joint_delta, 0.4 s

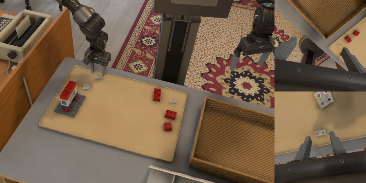R joints 93 69 -124 128 -64 -18 -21, 329 -422 47, 0 0 -100, -26 -97 0, 44. L joints 138 11 -139 102 -44 39 -166, 527 161 333, 0 0 -100, 31 -95 0, 110. Torso joints 755. Camera 1373 -275 1087, -67 3 -74, -3 100 7

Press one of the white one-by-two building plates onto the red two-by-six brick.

R454487496468543476469500
